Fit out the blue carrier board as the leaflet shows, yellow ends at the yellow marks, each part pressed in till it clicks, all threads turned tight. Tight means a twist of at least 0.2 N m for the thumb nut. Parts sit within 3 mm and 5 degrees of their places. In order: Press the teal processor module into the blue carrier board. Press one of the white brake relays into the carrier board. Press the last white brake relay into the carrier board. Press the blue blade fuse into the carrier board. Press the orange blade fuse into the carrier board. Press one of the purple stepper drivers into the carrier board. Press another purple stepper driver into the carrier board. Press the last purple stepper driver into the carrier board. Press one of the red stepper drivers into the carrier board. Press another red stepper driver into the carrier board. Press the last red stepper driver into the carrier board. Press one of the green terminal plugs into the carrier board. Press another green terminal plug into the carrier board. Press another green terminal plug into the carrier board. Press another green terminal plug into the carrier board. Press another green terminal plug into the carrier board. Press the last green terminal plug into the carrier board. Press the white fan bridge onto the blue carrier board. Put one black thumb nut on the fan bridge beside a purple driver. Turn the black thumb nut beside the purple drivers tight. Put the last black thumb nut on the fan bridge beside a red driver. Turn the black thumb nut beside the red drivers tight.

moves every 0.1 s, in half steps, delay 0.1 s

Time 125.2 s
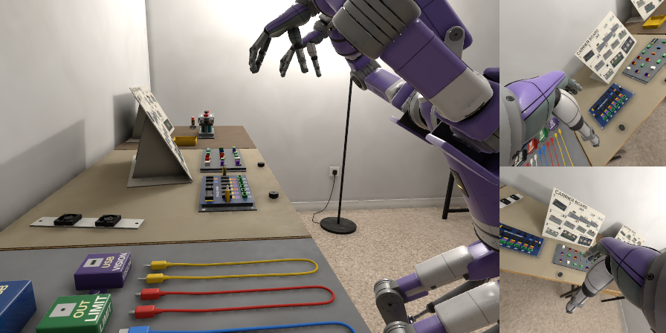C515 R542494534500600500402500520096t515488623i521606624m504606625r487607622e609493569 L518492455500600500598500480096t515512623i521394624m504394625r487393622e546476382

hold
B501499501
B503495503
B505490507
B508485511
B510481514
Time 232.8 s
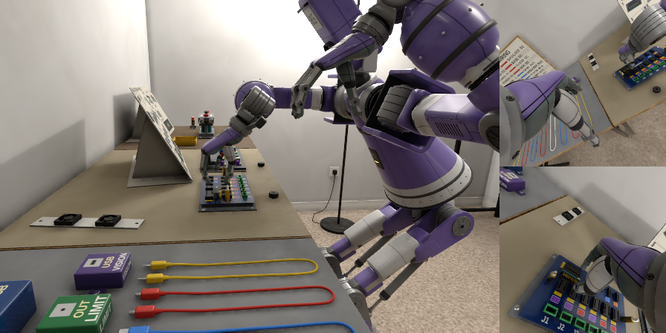C515 R480563455500600500401500489017t515524624i515569625m506543574r490540566e508514534 L537513406500600500599500512096t515512623i521394624m504394625r487393622e609514380

Rt500499500i500501500
hold
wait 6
R502508496500500502500
R502516494498498504500
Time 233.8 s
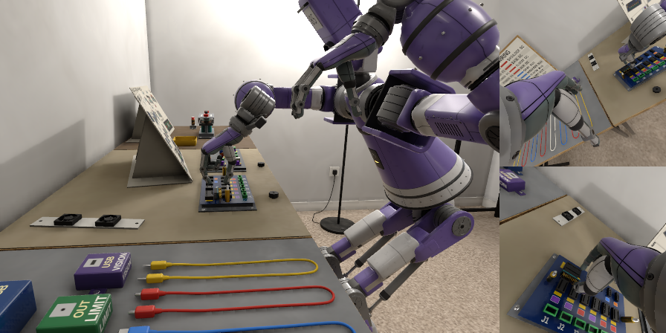C515 R480563455500600500401500489017t515524624i515569625m507543574r490540566e508514534 L537513406500600500599500512096t515512623i521394624m504394625r487393622e609514380

R502520494
R500518498500500502500
R500516500
R500514500
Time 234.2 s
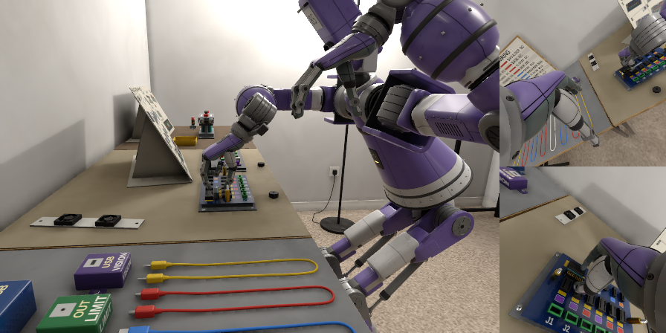C515 R480567454498600500401498488017t515524624i515569625m507543574r490540566e508516533 L537513406500600500599500512096t515512623i521394624m504394625r487393622e609514380

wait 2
Rt500502500i499498500
Rt500504500i500496500
hold
Ri500495500
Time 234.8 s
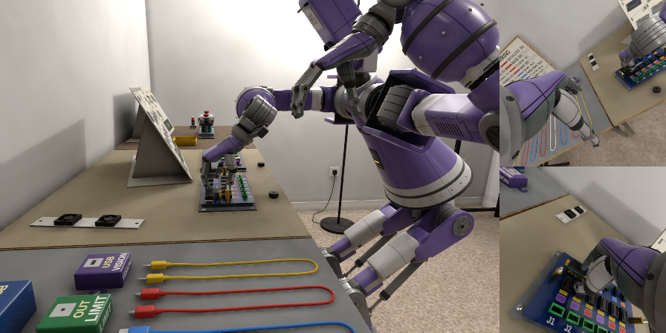C515 R480568454498600499401498488015t515525624i515568625m507543574r490540566e508517533 L537513406500600500599500512096t515512623i521394624m504394625r487393622e609514380

Rt500504500i500496500
Rt500504500i500495500
Rt500504500i500495500
Rt501504500i501494500
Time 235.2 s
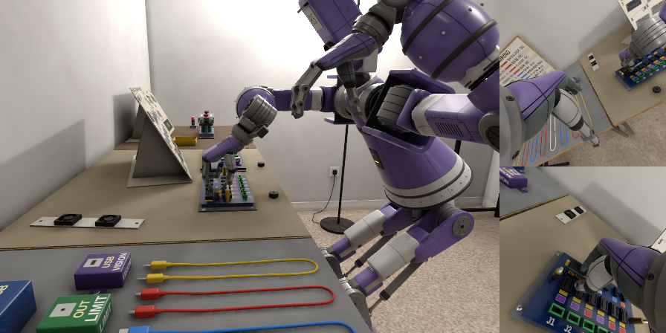C515 R480568454497600499401497488010t515528624i515565626m507543574r490540566e508517533 L537513406500600500599500512096t515512623i521394624m504394625r487393622e609514380

Rt501504500i501494500
Rt500501500i501492499
Rt500503499i501493498
Rt500507498i501490496m500500497r500500497
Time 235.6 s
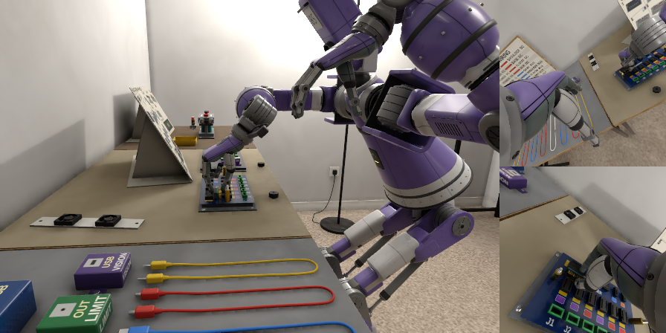C515 R480568454497600499401497488007t515531625i515562627m507543574r490540566e508517533 L537513406500600500599500512096t515512623i521394624m504394625r487393622e609514380

Rt501509497
Rt501509498i501492498m500500497r500500497
Rt501509498m500500497r500500497
Ri501496499m500500497
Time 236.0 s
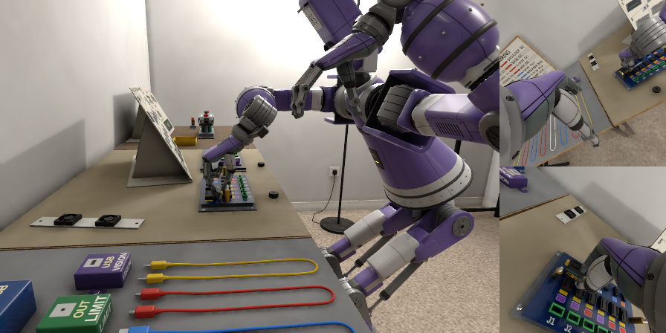C515 R480568454498600499401498488003t515533624i516557625m507543571r490540563e508517533 L537513406500600500599500512096t515512623i521394624m504394625r487393622e609514380

R498504500m500500497r500500497
Rm500500497r500501497
Rt500506499m500500497r500501498
hold
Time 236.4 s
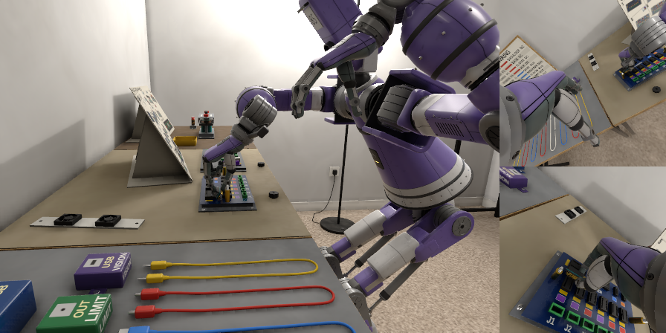C515 R480568454498600499401498488003t515533624i516557625m507544568r490540560e508517533 L537513406500600500599500512096t515512623i521394624m504394625r487393622e609514380

hold
R498500500
R498494500
R498488500t501507498i500497499m500501500r500501500
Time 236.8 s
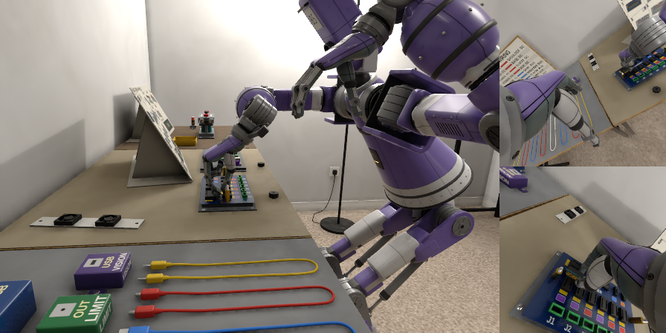C515 R480567454498600500401498488002t515533624i516557625m507544566r490541559e508517533 L537513406500600500599500512096t515512623i521394624m504394625r487393622e609514380

R498482500t501506498i501494498m500501499r500501499
R500484500m500501498
R500488500i501494498r500501498
Ri500495499m500500498
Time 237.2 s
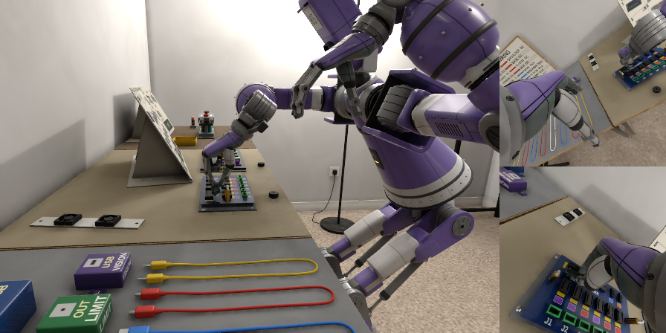C515 R480564454498600500401498488000t515538623i517554624m507545565r490542558e508515533 L537513406500600500599500512096t515512623i521394624m504394625r487393622e609514380

R500498500t500503499
hold
Rt500504499r500500499
hold
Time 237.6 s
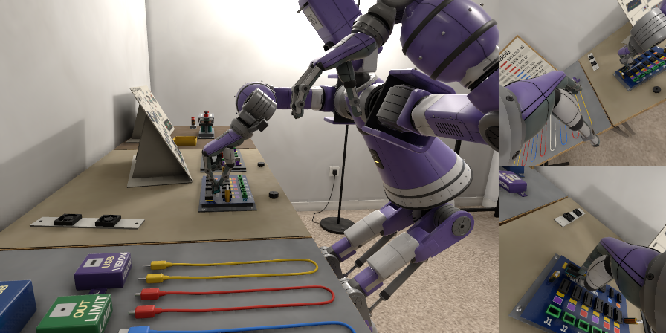C515 R480564454498600500401498488000t515537623i517553624m507545563r490543556e508515533 L537513406500600500599500512096t515512623i521394624m504394625r487393622e609514380

Ri501496498
Ri501495498
hold
hold
R502492502
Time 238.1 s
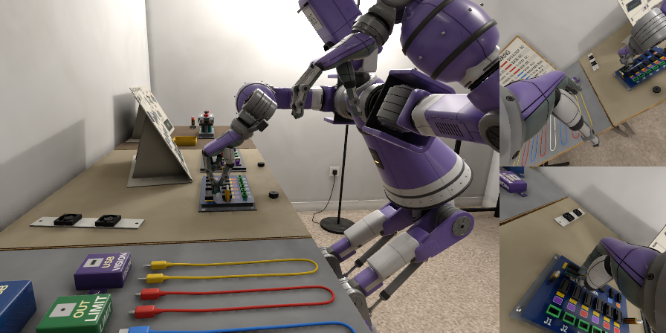C515 R480564454498600500401498488000t515537623i517552624m507545563r490543556e508515533 L537513406500600500599500512096t515512623i521394624m504394625r487393622e609514380

R504488504500498500500
R513488513498488502500
R523492521496478504500
R530496530494470506500
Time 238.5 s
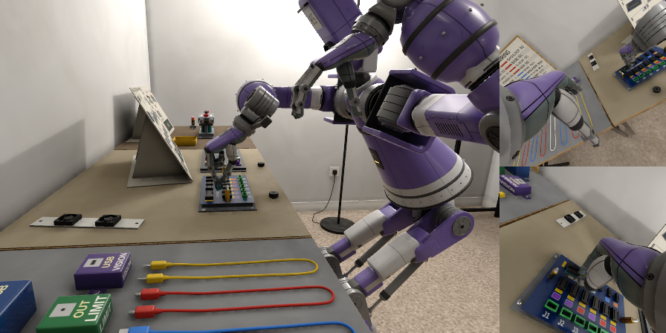C515 R482562455497600498402496483000t515537623i517552624m507545563r490543556e508514536 L537513406500600500599500512096t515512623i521394624m504394625r487393622e609514380

R534500532492466506500
R536502532492464506500
R534502532494466506500
R534502534494466506500
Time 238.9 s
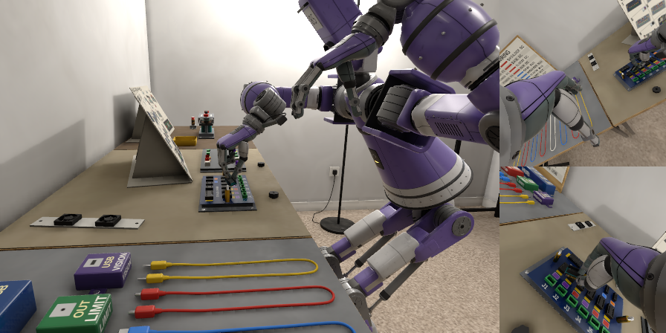C515 R489562462493599492409490459000t515537623i517552624m507545563r490543556e506514550 L537513406500600500599500512096t515512623i521394624m504394625r487393622e609514380

R534502534492464504500
R536502534492464504500
R534500532494466506500
R534500532494466506500
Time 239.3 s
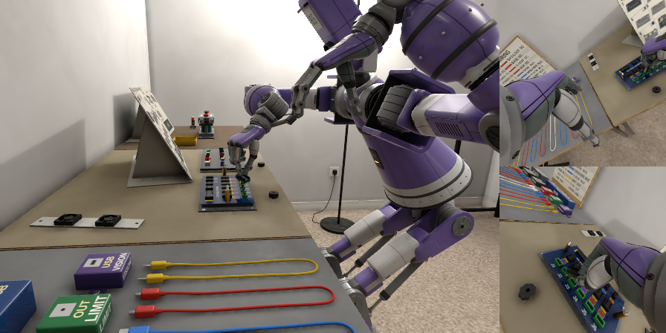C515 R497562469492598484423484438000t515537623i517552624m507545563r490543556e507516565 L537513406500600500599500512096t515512623i521394624m504394625r487393622e609514380

R534502532492464506500
R534502534492464506500
R534502532492466504500
R532504530494466504500
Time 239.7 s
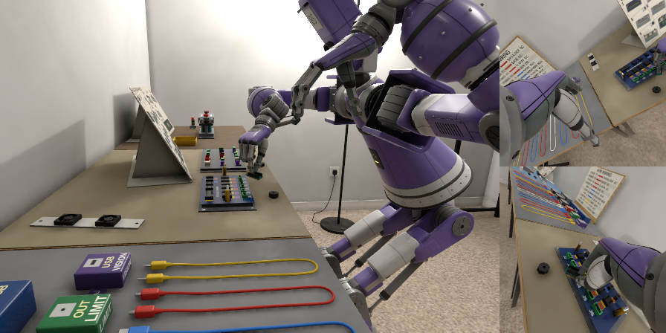C515 R504562475492597476443476422000t515537623i517552624m507545563r490543556e511518580 L537513406500600500599500512096t515512623i521394624m504394625r487393622e609514380

R529508528494468506500
R519516521494474504500
R511526513496482502500
R504530504498488502500
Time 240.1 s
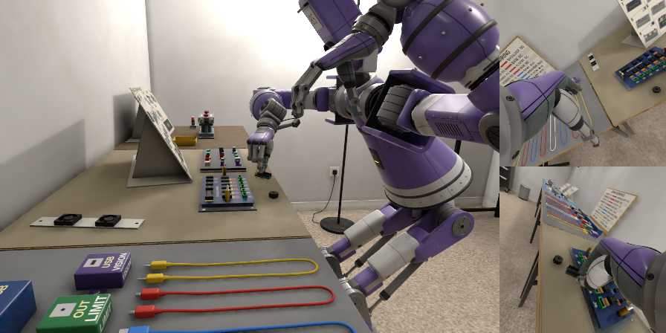C515 R510565480494595470462470412000t515537623i517552624m507545563r490543556e516520591 L537513406500600500599500512096t515512623i521394624m504394625r487393622e609514380

R502530500498488502500
R500524500498490500500
R500520502498494500500
hold
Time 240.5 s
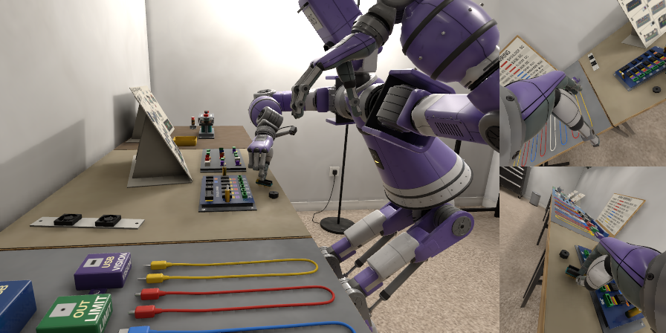C515 R510570480496595469469469410000t515537623i517552624m507545563r490543556e517522592 L537513406500600500599500512096t515512623i521394624m504394625r487393622e609514380

R498502500500498500500
hold
R500500500
hold
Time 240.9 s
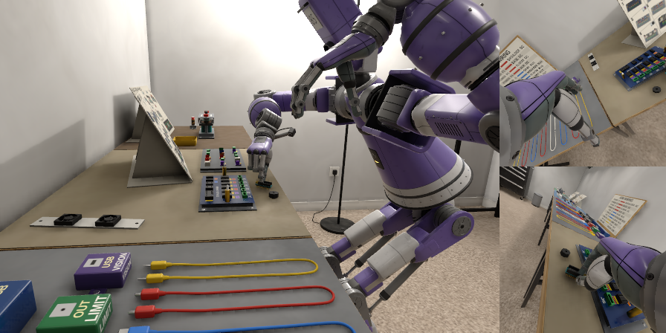C515 R510571480496595469470469410000t515537623i517552624m507545563r490543556e517523592 L537513406500600500599500512096t515512623i521394624m504394625r487393622e609514380

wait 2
R500502500
R500506500
R500506500
R500504500
R500502500
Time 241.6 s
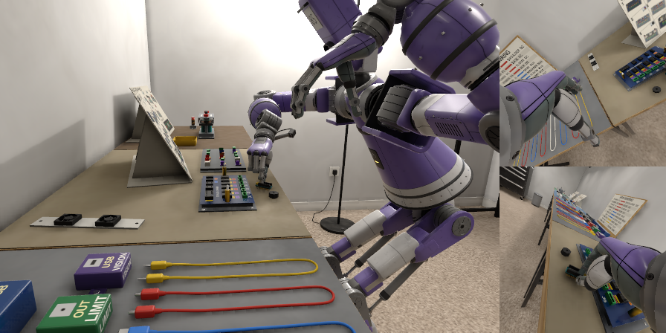C515 R510572481496595469470469410000t515537623i517552624m507545563r490543556e517523592 L537513406500600500599500512096t515512623i521394624m504394625r487393622e609514380

hold
hold
R502500502
R502500504
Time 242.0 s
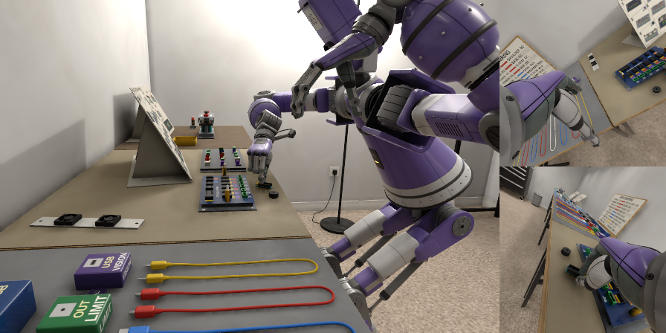C515 R510572481496595469470469410000t515537623i517552624m507545563r490543556e517524592 L537513406500600500599500512096t515512623i521394624m504394625r487393622e609514380

hold
hold
hold
R500498500
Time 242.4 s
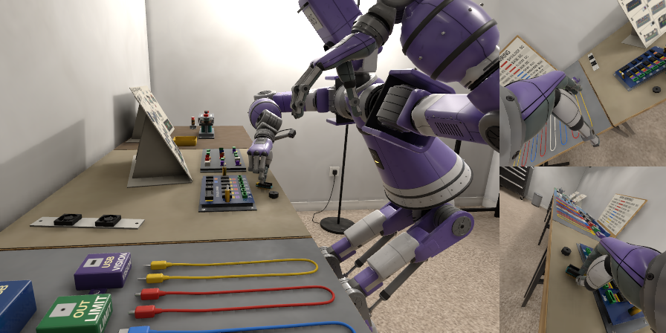C515 R510572481496595469470469410000t515537623i517552624m507545563r490543556e517524593 L537513406500600500599500512096t515512623i521394624m504394625r487393622e609514380

R500496500
R500496500
R500494500
R500492500
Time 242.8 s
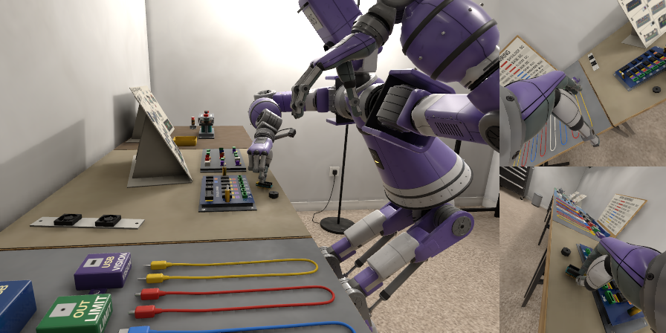C515 R510571481496595469470469410000t515537623i517552624m507545563r490543556e517523593 L537513406500600500599500512096t515512623i521394624m504394625r487393622e609514380

R500490500i501495498
R500488500
R500486500
R500486500t499504499
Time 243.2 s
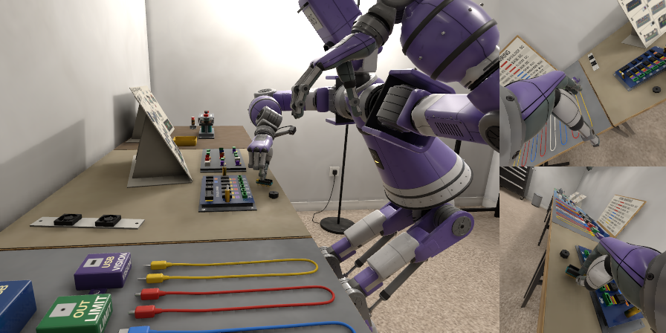C515 R510569481496595469470469410000t515537623i517552624m507545563r490543556e517522593 L537513406500600500599500512096t515512623i521394624m504394625r487393622e609514380

R500488500
R500492500
Rt500504499
hold
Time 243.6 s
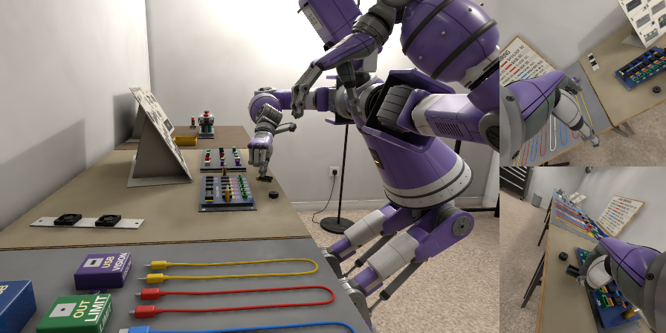C515 R510567481496595469470469410000t515537623i517552624m507545563r490543556e517520593 L537513406500600500599500512096t515512623i521394624m504394625r487393622e609514380

hold
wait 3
R500508500
R500516498
R498518498
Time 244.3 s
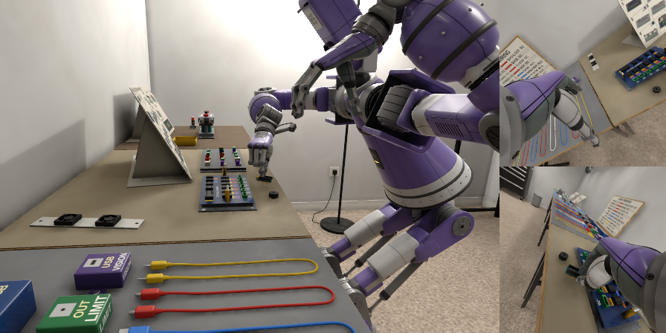C515 R510567481496595469470469410000t515537623i517552624m507545563r490543556e517520593 L537513406500600500599500512096t515512623i521394624m504394625r487393622e609514380

R498516496
R500514498
R500510500
R498506500
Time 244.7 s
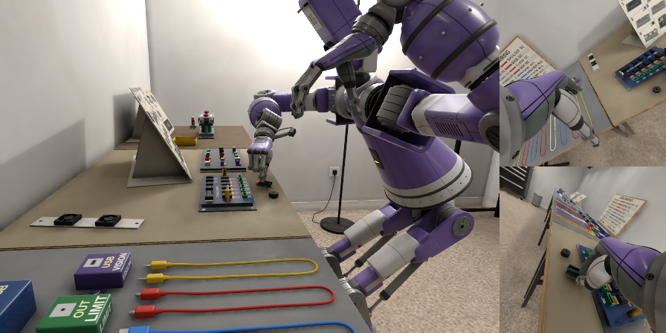C515 R510571480496595469470469410000t515537623i517552624m507545563r490543556e517523592 L537513406500600500599500512096t515512623i521394624m504394625r487393622e609514380

R500504500
hold
Rt500503499i500496499
R500500502t500501500i500499500
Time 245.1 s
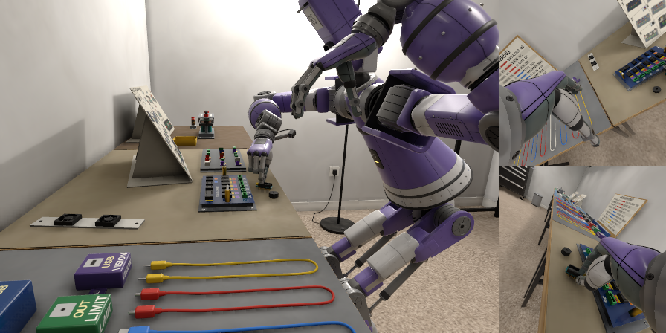C515 R510572481496595469470469410000t515537623i517552624m507545563r490543556e517524592 L537513406500600500599500512096t515512623i521394624m504394625r487393622e609514380

R502500504t500499500i500501500e502494504
R502500506t500498500e502492504
R502498506i500502500
hold
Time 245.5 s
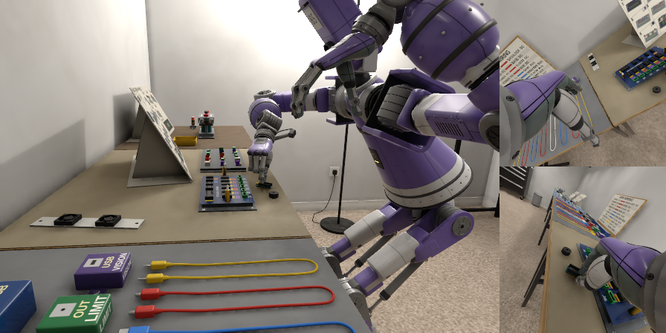C515 R510572481496595469470469410000t515536623i517553624m507545563r490543556e517523593 L537513406500600500599500512096t515512623i521394624m504394625r487393622e609514380

hold
R500498500
R500496500
R500494500
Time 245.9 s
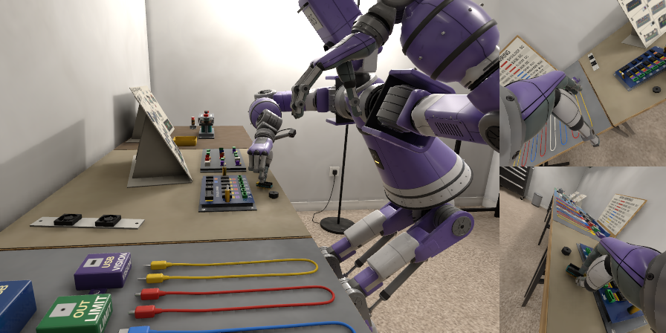C515 R510572482496595469470469410000t515535623i517554624m507545563r490543556e517523593 L537513406500600500599500512096t515512623i521394624m504394625r487393622e609514380

R500494500
R500492500i500501499
R500490500
R500486500
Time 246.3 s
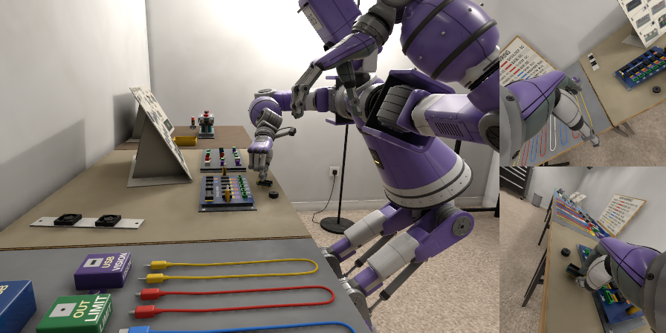C515 R510570482496595469470469410000t515535623i517554624m507545563r490543556e517522593 L537513406500600500599500512096t515512623i521394624m504394625r487393622e609514380

R500486500
R500488500
R500490500i500500501
hold
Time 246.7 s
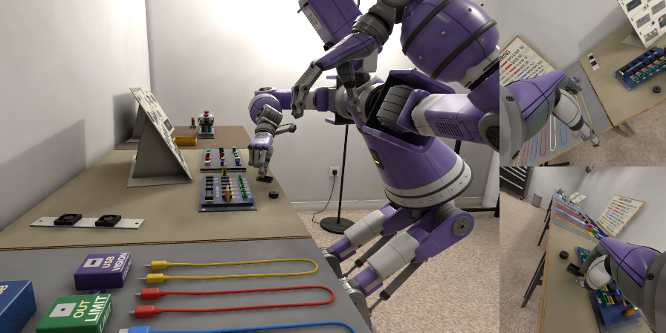C515 R510567482496595469470469410000t515535623i517555623m507545563r490543556e517520593 L537513406500600500599500512096t515512623i521394624m504394625r487393622e609514380

Ri500499501
hold
hold
hold
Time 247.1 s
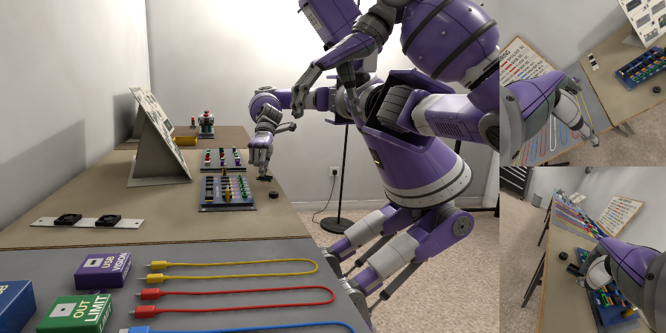C515 R510567482496595469470469410000t515535623i517555624m507545563r490543556e517519593 L537513406500600500599500512096t515512623i521394624m504394625r487393622e609514380

Ri500499499
hold
hold
hold
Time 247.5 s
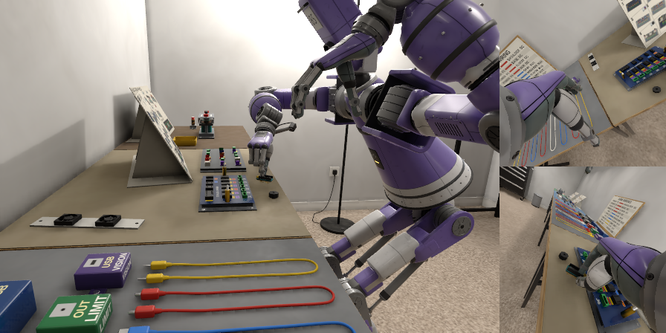C515 R510567482496595469470469410000t515535623i517554624m507545563r490543556e517519593 L537513406500600500599500512096t515512623i521394624m504394625r487393622e609514380

Ri500501500
R500502500
R500508500
R500516500
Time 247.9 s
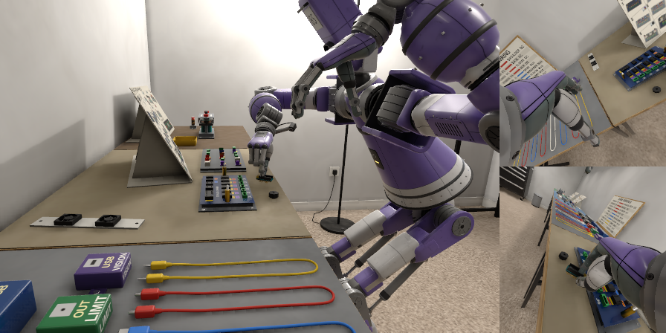C515 R510567482496595469470469410000t515535623i517554623m507545563r490543556e517519593 L537513406500600500599500512096t515512623i521394624m504394625r487393622e609514380

R500520500
R500520500
R500514500
R500510500i499501501
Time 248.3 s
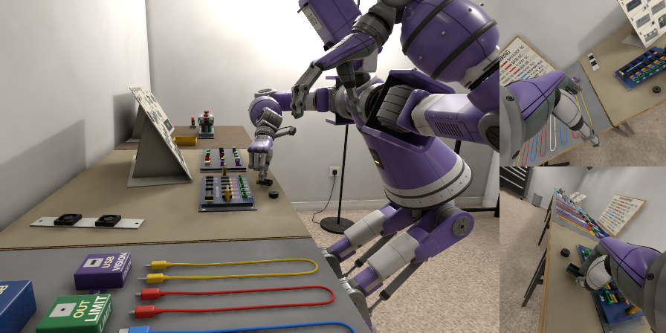C515 R510571482496595469470469410000t515535623i517554623m507545563r490543556e517522593 L537513406500600500599500512096t515512623i521394624m504394625r487393622e609514380

R500506500
R500504500
Ri500499500
Rt500498500i500501500
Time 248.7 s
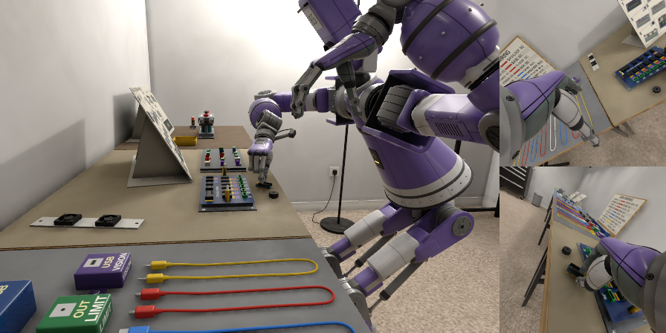C515 R510572482496595469470469410000t515535623i516556624m507545563r490543556e517523593 L537513406500600500599500512096t515512623i521394624m504394625r487393622e609514380

R502500502i500502500
R502500504
R502498506
R502498504i500501499
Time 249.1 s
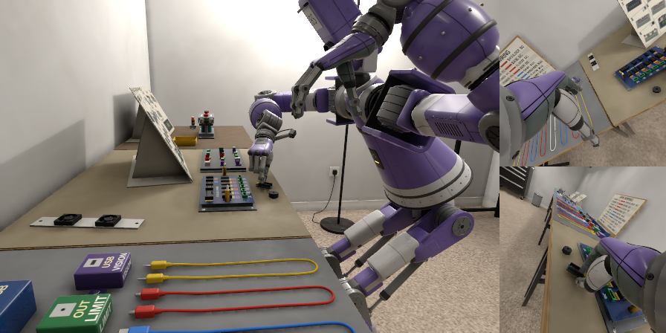C515 R510572482496595469470469410002t515534623i516557624m507545563r490543556e518523594 L537513406500600500599500512096t515512623i521394624m504394625r487393622e609514380

R502498502
hold
hold
hold
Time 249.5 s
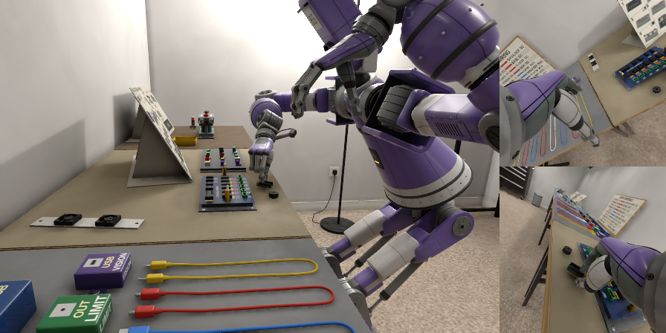C515 R511572483496595469470469410002t515534623i516558623m507545563r490543556e518523594 L537513406500600500599500512096t515512623i521394624m504394625r487393622e609514380

hold
hold
hold
Ri501499501
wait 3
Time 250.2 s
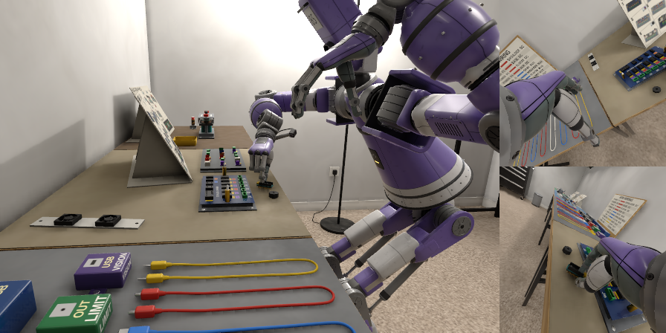C515 R511572483496595469470469410002t515534623i517557624m507545563r490543556e518523594 L537513406500600500599500512096t515512623i521394624m504394625r487393622e609514380

hold
R502502502498512502500i499500500 L497508510500508500500
R504504502494524502500 L495520524500516500500
R506506502492532504500i499500499 L492532540500526500500
